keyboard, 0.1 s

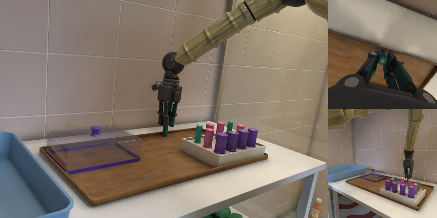R 44 304 1178, 0 100 1, 78 0 63, 18. Camera 372, 2 21 98, 99 -11 0

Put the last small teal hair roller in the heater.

> r7 s1 x18
